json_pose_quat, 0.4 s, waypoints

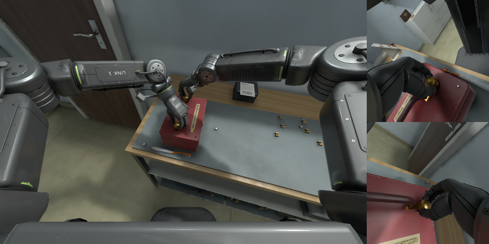R 590 -13 900, 0 0 -100, 72 69 0, 19, tips 12 23 105, 20 55 105, 5 55 105, -8 34 48, -18 34 43. L 436 24 899, 0 0 -100, 62 78 0, 19, tips 12 -24 105, 20 -56 106, 5 -54 105, -8 -35 49, -18 -34 44. Base. Head 0 52. Camera 130 0 1306, 61 0 -79, 0 -100 0
{"right": {"position": [0.590, -0.013, 0.900], "rotation": [0.001, 0.394, 0.919, 0.001], "gripper": 0.019, "thumb": [0.012, 0.023, 0.105], "index": [0.020, 0.055, 0.105], "middle": [0.005, 0.055, 0.105], "ring": [-0.008, 0.034, 0.048], "little": [-0.018, 0.034, 0.043]}, "left": {"position": [0.436, 0.024, 0.899], "rotation": [0.000, -0.331, -0.944, -0.001], "gripper": 0.019, "thumb": [0.012, -0.024, 0.105], "index": [0.020, -0.056, 0.106], "middle": [0.005, -0.054, 0.105], "ring": [-0.008, -0.035, 0.049], "little": [-0.018, -0.034, 0.044]}, "base": [0.000, 0.000, 0.000], "head": [-0.001, 0.907]}

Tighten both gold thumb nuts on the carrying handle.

{"right": {"position": [0.591, -0.013, 0.900], "rotation": [0.002, 0.031, 1.000, -0.002], "gripper": 0.022, "thumb": [0.013, 0.023, 0.105], "ring": [-0.008, 0.034, 0.053], "little": [-0.018, 0.033, 0.048]}, "left": {"position": [0.436, 0.024, 0.898], "rotation": [-0.002, 0.036, -0.999, -0.006], "gripper": 0.021, "thumb": [0.013, -0.024, 0.105], "index": [0.020, -0.056, 0.105], "middle": [0.006, -0.055, 0.105], "ring": [-0.008, -0.033, 0.054], "little": [-0.018, -0.033, 0.049]}}
